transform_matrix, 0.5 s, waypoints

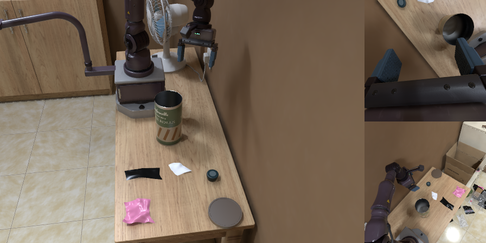R 293 186 386, 31 -14 -94, -45 -90 -1, 94. Camera 1195 1 941, -74 12 -67, 14 99 2
matrix: 0.841 -0.445 0.308 0.293 -0.422 -0.895 -0.143 0.186 0.340 -0.010 -0.940 0.386; gripper: 0.094

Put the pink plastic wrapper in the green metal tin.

matrix: 0.672 -0.626 0.395 0.430 -0.522 -0.779 -0.347 0.087 0.525 0.027 -0.851 0.278
